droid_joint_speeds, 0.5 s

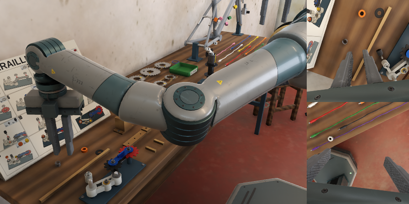R joints 124 95 -95 130 -72 113 -106, 327 -500 1009, 0 0 -100, -56 -83 0, 128. L joints 51 69 -33 74 71 -104 -62, 547 689 857, 0 0 -100, -85 -53 0, 24. Torso joints 614. Base. Camera 3 1075 1323, 49 -74 -46, -83 -56 0

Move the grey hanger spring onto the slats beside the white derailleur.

[0.00, 0.00, 0.00, 0.00, 0.00, 0.00, 0.00, 0.00, 0.04, -0.23, 0.10, -0.27, -0.25, 0.01, 1.40, 0.81, 0.000, 0.000, 0.000, 0.000]
